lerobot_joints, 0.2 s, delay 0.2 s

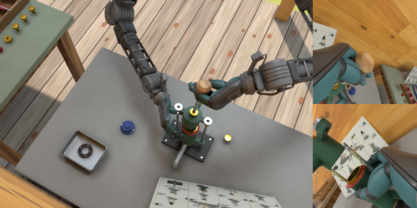R joints 24 22 -52 90 13 -5 103, 564 79 132, 13 98 -13, 99 -13 3, 50, tips 16 15 125, 21 81 125, 4 81 125, -13 79 122. L joints 54 49 -42 109 94 -49 67, 545 68 397, -20 -92 -32, -97 15 19, 0, tips 15 -55 118, 22 -46 123, 5 -35 117, -10 -44 56. Torso joints 332. Base. Camera 984 139 1174, -41 -17 -90, -34 94 -3
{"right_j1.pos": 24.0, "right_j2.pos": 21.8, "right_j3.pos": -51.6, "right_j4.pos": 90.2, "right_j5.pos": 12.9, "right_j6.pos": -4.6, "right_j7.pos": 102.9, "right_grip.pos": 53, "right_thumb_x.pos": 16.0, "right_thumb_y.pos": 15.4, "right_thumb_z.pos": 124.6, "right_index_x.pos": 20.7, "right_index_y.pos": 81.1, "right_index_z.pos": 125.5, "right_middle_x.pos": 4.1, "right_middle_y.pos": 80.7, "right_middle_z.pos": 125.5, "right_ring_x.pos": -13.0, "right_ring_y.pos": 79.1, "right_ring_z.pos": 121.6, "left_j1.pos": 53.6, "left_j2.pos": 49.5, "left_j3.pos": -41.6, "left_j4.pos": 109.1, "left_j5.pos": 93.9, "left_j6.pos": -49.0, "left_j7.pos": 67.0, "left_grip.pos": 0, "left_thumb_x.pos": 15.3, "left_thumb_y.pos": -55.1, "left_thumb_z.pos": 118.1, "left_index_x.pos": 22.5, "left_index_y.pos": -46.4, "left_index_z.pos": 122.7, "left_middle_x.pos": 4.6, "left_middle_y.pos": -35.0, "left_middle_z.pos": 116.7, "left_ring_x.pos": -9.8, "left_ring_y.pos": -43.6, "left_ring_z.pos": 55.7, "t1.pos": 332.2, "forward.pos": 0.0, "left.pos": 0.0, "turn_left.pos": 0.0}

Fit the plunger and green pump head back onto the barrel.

{"right_j1.pos": 24.0, "right_j2.pos": 21.8, "right_j3.pos": -51.7, "right_j4.pos": 89.9, "right_j5.pos": 13.0, "right_j6.pos": -4.6, "right_j7.pos": 102.9, "right_grip.pos": 37, "right_thumb_x.pos": 16.0, "right_thumb_y.pos": 64.5, "right_thumb_z.pos": 104.6, "right_index_x.pos": 20.7, "right_index_y.pos": 51.1, "right_index_z.pos": 118.5, "right_middle_x.pos": 4.0, "right_middle_y.pos": 63.9, "right_middle_z.pos": 121.3, "right_ring_x.pos": -13.3, "right_ring_y.pos": 72.0, "right_ring_z.pos": 120.7, "left_j1.pos": 51.4, "left_j2.pos": 49.7, "left_j3.pos": -41.9, "left_j4.pos": 109.2, "left_j5.pos": 93.5, "left_j6.pos": -47.6, "left_j7.pos": 65.1, "left_grip.pos": 0, "left_thumb_x.pos": 29.3, "left_thumb_y.pos": -83.0, "left_thumb_z.pos": 97.9, "left_index_x.pos": 16.6, "left_index_y.pos": -23.6, "left_index_z.pos": 107.8, "left_middle_x.pos": 4.3, "left_middle_y.pos": -29.3, "left_middle_z.pos": 112.7, "left_ring_x.pos": -9.8, "left_ring_y.pos": -43.5, "left_ring_z.pos": 55.5, "t1.pos": 332.3, "forward.pos": 0.0, "left.pos": 0.1, "turn_left.pos": 0.0}
